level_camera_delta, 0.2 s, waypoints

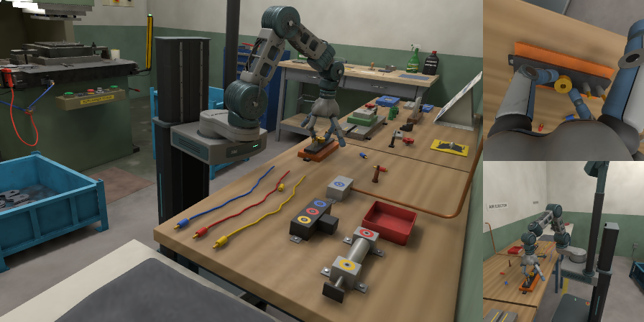R 339 429 1294, 0 100 0, 90 0 44, 34, tips 0 -26 157, 123 0 138, 0 27 157, -123 0 138. Base. Camera 492, 2 39 92, 100 -5 0

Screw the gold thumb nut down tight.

R500500500500517500494t500503499i500500499m500495499r500500499 B500500500
